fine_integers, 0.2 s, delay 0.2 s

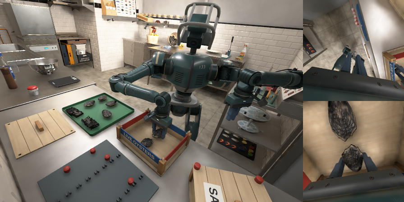R 430 -132 27, 1 1 -100, -52 -85 -1, 54. L 379 202 166, 1 0 -100, 44 -90 1, 14. Base. Camera 974 -116 543, -85 -11 -51, -17 98 8
43025,-13224,2670,-30103,8495,-83,5372,37935,20239,16614,30580,7004,91,1369,0,0,0

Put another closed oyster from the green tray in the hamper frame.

43021,-13224,2699,-30103,8497,-74,6872,37931,20238,16611,30581,7002,90,1368,3,-4,4
